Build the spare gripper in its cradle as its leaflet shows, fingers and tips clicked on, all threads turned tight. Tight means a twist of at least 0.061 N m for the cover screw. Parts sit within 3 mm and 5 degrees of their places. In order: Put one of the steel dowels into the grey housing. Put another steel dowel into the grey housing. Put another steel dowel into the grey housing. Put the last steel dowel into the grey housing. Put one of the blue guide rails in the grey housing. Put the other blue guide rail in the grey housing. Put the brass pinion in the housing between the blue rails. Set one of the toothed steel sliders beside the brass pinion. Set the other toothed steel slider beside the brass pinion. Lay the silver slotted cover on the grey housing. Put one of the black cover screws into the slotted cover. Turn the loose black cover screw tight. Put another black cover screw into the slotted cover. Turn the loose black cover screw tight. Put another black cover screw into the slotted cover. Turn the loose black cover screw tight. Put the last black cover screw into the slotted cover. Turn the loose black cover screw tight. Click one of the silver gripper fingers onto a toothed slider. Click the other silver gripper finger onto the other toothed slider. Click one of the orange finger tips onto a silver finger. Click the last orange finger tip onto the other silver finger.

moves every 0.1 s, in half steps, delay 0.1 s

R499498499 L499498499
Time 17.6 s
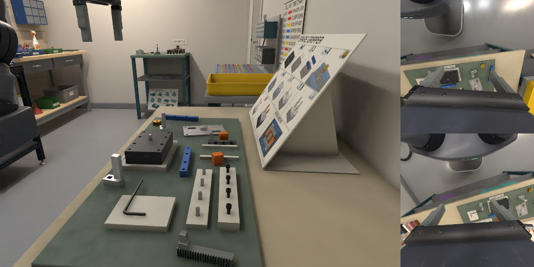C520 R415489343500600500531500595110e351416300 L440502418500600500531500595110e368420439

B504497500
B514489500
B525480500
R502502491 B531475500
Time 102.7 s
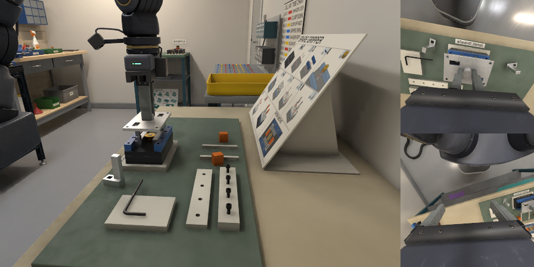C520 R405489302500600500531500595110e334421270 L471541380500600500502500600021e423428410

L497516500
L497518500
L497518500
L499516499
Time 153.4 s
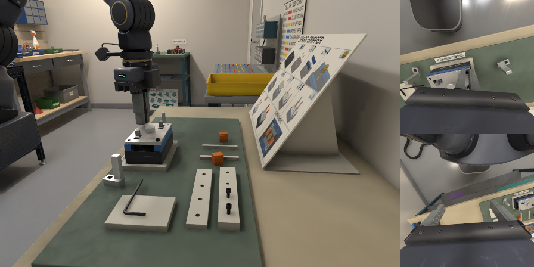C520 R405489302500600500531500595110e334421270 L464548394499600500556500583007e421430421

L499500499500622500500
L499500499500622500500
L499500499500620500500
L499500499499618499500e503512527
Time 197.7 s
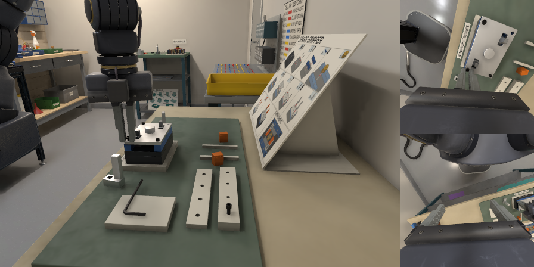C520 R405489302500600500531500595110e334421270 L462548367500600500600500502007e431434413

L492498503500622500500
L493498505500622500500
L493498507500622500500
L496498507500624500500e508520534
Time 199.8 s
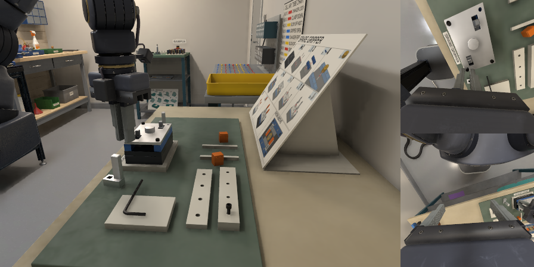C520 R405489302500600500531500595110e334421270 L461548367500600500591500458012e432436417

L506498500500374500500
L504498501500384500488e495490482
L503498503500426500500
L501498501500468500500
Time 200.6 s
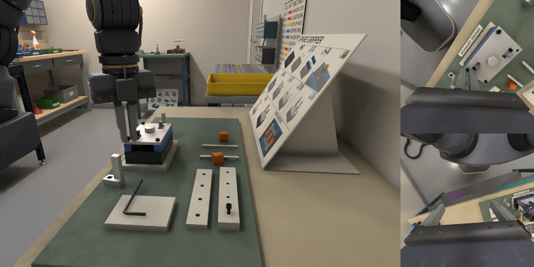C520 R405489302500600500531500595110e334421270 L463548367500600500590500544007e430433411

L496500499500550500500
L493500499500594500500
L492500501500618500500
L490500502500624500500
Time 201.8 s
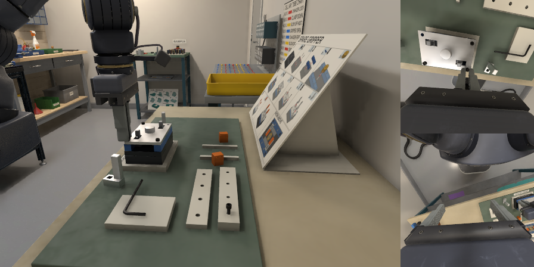C520 R405489302500600500531500595110e334421270 L460548369500600500490500401007e434441424

hold
hold
hold
L497498500500492500500
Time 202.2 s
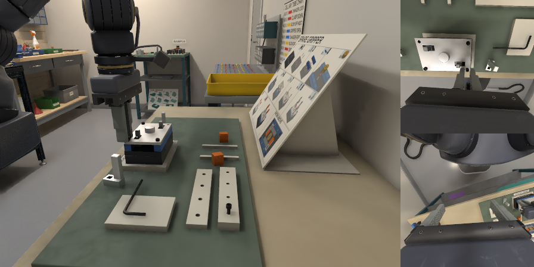C520 R405489302500600500531500595110e334421270 L460548369500600500484500401012e434441425

L499498499500452500500
L498498496500408500500
L499498492500382500500
L501498493500376500500
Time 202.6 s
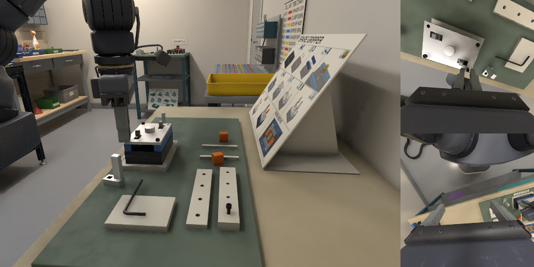C520 R405489302500600500531500595110e334421270 L460548368500600500527500404012e434440423

L502498494500378500500
L504498496501374499500
L505498497501374499500
L504498498500378500500
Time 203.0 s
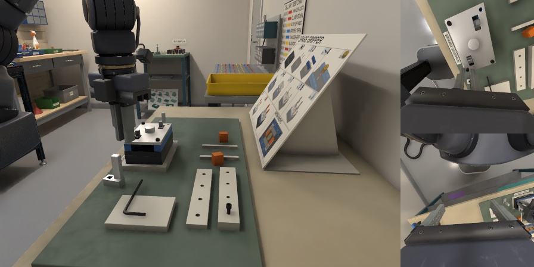C520 R405489302500600500531500595110e334421270 L461548367500600501591500458012e432436416

L506498500500376500500e493490481
L504500501500386500488
L504500501500424500500
hold
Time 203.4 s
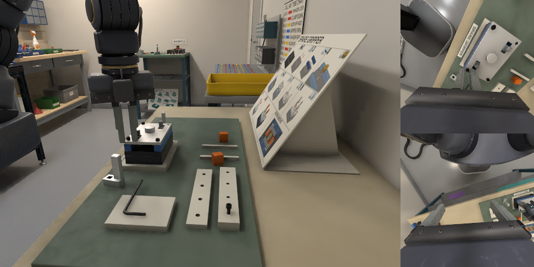C520 R405489302500600500531500595110e334422270 L463548367500600500592500539012e431434412

L499498501
L497498500501500499500
hold
L497498500500508500500
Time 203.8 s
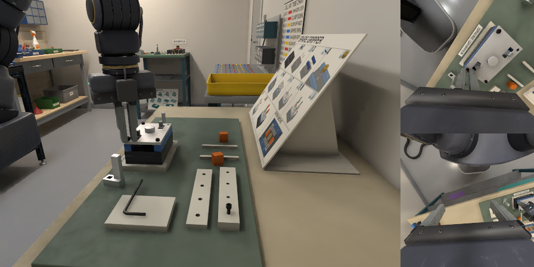C520 R405489302500600500531500595110e334422270 L463548367500600500590500544007e430433411

L494498500500548500500
L492498501500594500500
L490498502500618500500
L490498502500622500500
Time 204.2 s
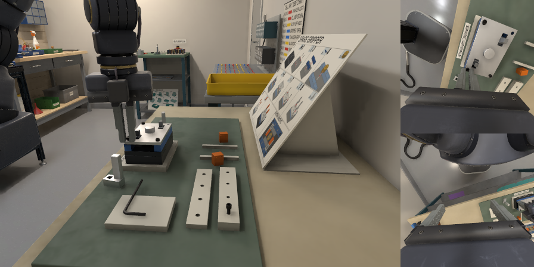C520 R405489302500600500531500595110e334422270 L462548367500600500600500502007e431434413

L492498503500622500500
L492498506500624500500
L493498507500624500500e510520533
L496498507500622500500
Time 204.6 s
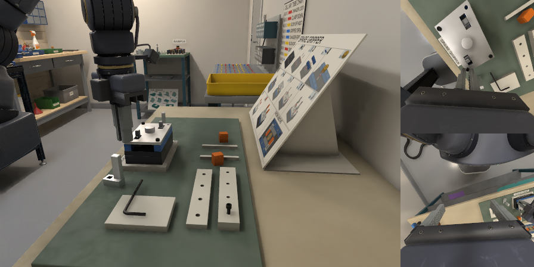C520 R405489302500600500531500595110e334422270 L461548367500600500566500425007e432437418

L496498507500622500500
L499498507500614500510
L499498504500574500505
L499498501500530500500
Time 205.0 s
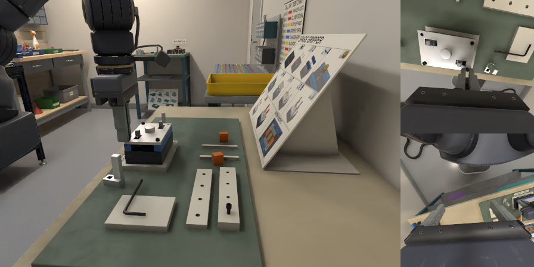C520 R405489302500600500531500595110e334421270 L460548369500600500489500401007e434441424

hold
hold
hold
L497500500500492500500
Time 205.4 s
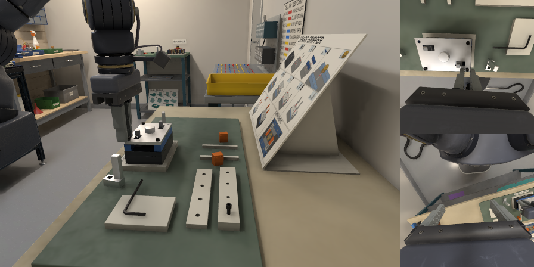C520 R405489302500600500531500595110e334421270 L460548369500600500484500401012e434441425

L499500499500452500500
L498498496500406500500
L501498493501380499500
L501498493501376499500
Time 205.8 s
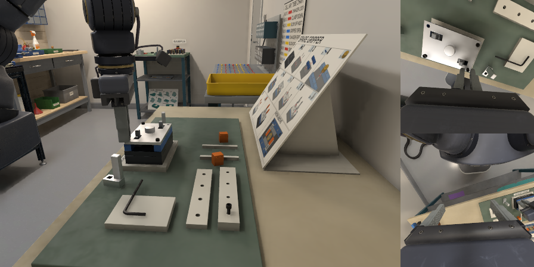C520 R405489302500600500531500595110e334421270 L460548368500600500527500404012e433440423

L502498494500376500500
L504498496499374499500
L505498497500378500500e496490478
L504498498500378500500
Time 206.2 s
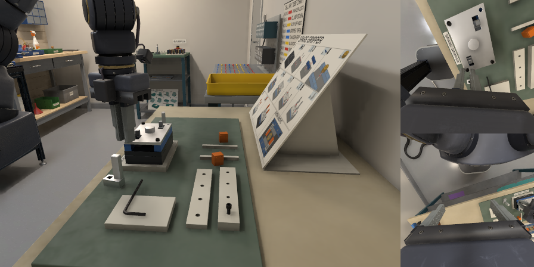C520 R405489302500600500531500595110e334421270 L462548367500600500595500468012e432435415

L504500498500376500500
L504500501500386500488
L503498500500426500500
L500498500500470500500
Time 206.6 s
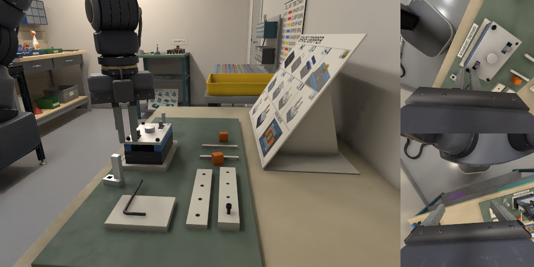C520 R405489302500600500531500595110e334421270 L463548367500600500592500539012e431433412

L499498501
hold
hold
L497498500500510500500
L494498500500550500500
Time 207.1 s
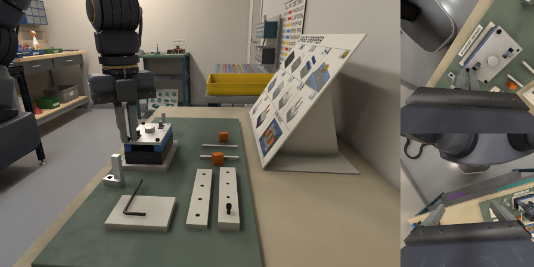C520 R405489302500600500531500595110e334421270 L463548367500600500590500544007e430433411

L493498499500594500500
L492498501500616500500
L490498502500624500500
L492498503500624500500
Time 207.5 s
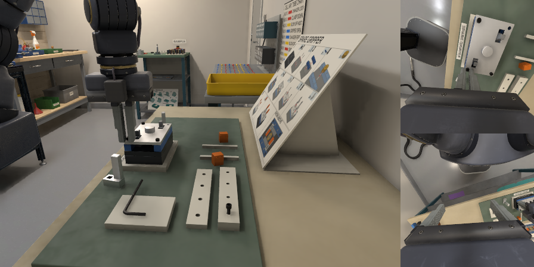C520 R405489302500600500531500595110e334421270 L462548367500600500598500482007e432435415

L492498506500626500500e509520532
L495498506500622500500
L496498507500624500500
L496498507500622500500
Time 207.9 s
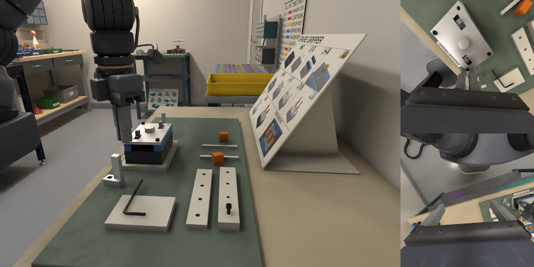C520 R405489302500600500531500595110e334421270 L460548368500600500557500418007e433438420

L499498507500616500510
L499498504500576500505
hold
hold
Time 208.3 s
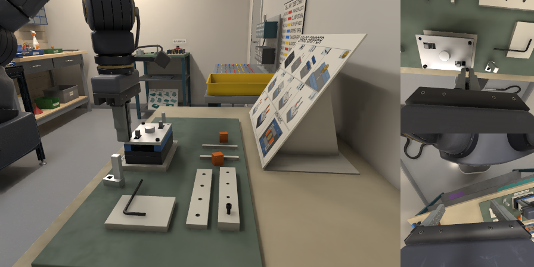C520 R405489302500600500531500595110e334421270 L460548369499600500486500401007e434441424

hold
hold
hold
hold
L497500497500452500500
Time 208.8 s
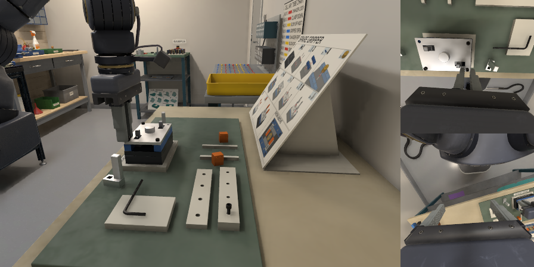C520 R405489302500600500531500595110e334421270 L460548369500600500484500401012e434441424

L498500496500404500500
L501498493499378499500
L501498493501378499500e494486476
L502498494501374499500
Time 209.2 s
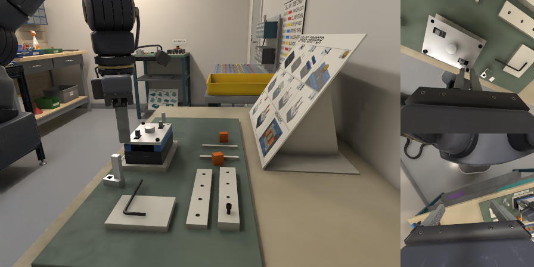C520 R405489302500600500531500595110e334421270 L460548368500600500536500407012e433439421

L504498496500376500500
L505498497500378500500
L504500498500378500500
L504500501500378500500
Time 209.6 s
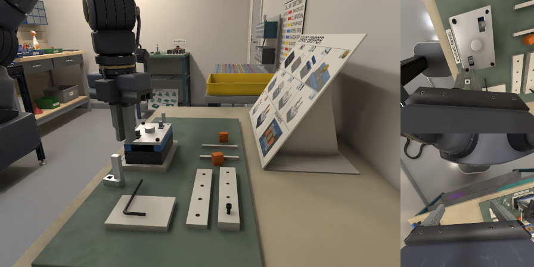C520 R405489302500600500531500595110e334422270 L462548367500600500595500469012e432436416

L504498501500384500488
L503498500500424500500
L500498500
hold
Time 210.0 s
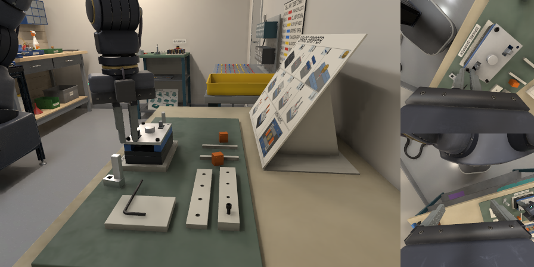C520 R405489302500600500531500595110e334422270 L463548367500600500591500542012e430433411

hold
hold
L497498500500508500500
L494498500500548500500
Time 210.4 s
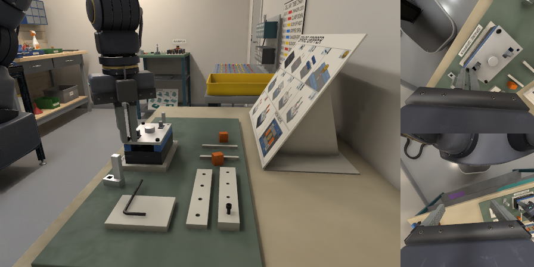C520 R405489302500600500531500595110e334422270 L463548367500600500590500544007e430433411

L492498501500592500500
L492498501500618500500
L492498503500620500500
L492498503500624500500e510516533
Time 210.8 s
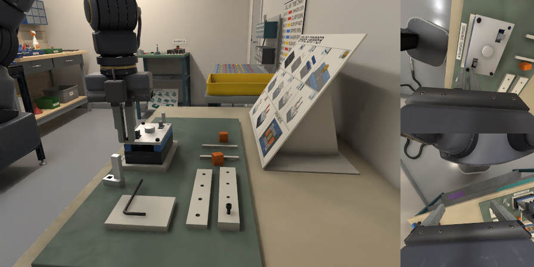C520 R405489302500600500531500595110e334422270 L462548367500600500600500492007e431435414

L493498505500622500500
L495498506500626500500
L496498507500624500500
L496498507500622500500
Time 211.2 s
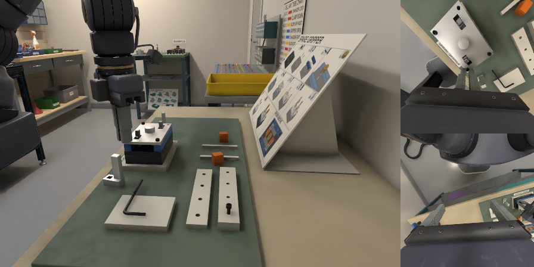C520 R405489302500600500531500595110e334421270 L460548368500600500557500418007e433438420

L499498507500612500510
L499498504499574499505
L499498501499530499500
hold
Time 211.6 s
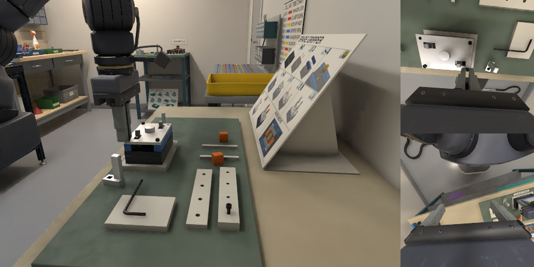C520 R405489302500600500531500595110e334421270 L460548369500600500485500401010e434441425

L499498501500492500500
L499500499500450500500
L500500494500406500500
L499498492500384500500
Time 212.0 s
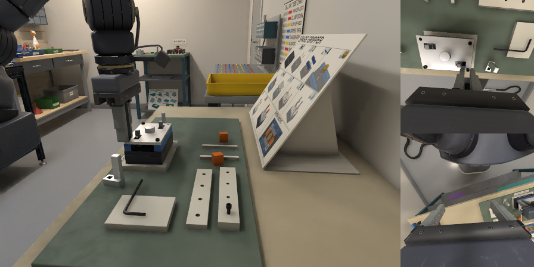C520 R405489302500600500531500595110e334421270 L460548369500600500497500400012e434440424

L501498493500378500500e496486475
L502498494500376500500
L504498496500374500500
L505498497500374500500
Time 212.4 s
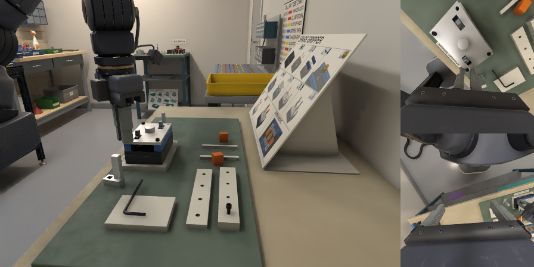C520 R405489302500600500531500595110e334421270 L461548367500600500580500440012e432436417

L504498498500376500500
L504498501500378500500
L504498501500386500488
L501498501500426500500
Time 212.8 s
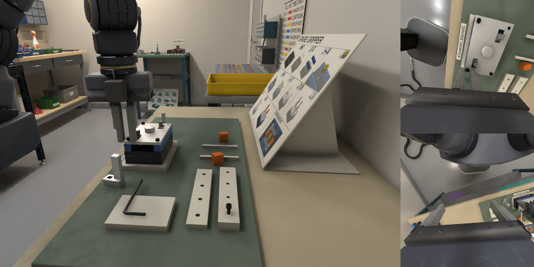C520 R405489302500600500531500595110e334421270 L462548367500600500599500513012e431434413

hold
hold
hold
L499500501500500500500
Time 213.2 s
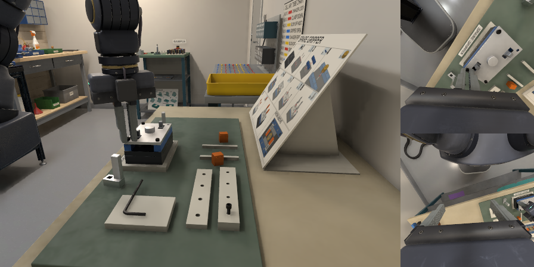C520 R405489302500600500531500595110e334421270 L463548367500600500590500544008e430433411

L497500500500508500500
L496500499500548500500
L493500499500594500500e511514523
L492500501500616500500
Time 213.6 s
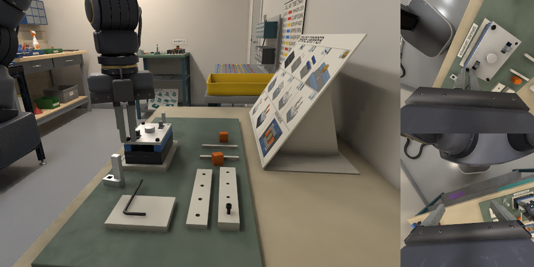C520 R405489302500600500531500595110e334421270 L462548367500600500597500524007e430433411

L490500502500624500500
L492500503500624500500
L493500505500622500500
L493500505500624500500
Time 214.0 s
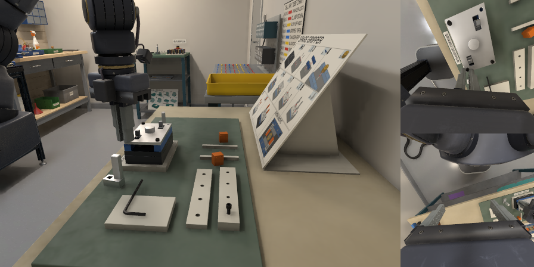C520 R405489302500600500531500595110e334421270 L461548367500600500581500441007e432436417

L495500506500622500500
L496500507500622500500
L496500507500616500510e509524532
L499500504500574500505e507518522
